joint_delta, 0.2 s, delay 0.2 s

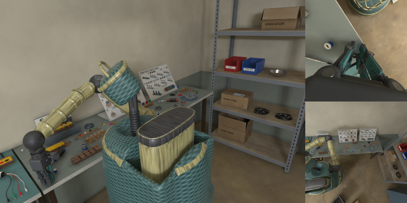R joints 117 -4 84 111 113 74 72, 408 297 27, -1 0 -100, -61 79 0, 12. Torso joints 401. Base. Camera -514 489 735, 63 -67 -39, -75 -66 -6

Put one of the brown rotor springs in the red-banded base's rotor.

R528562533536539531483496 B500500500
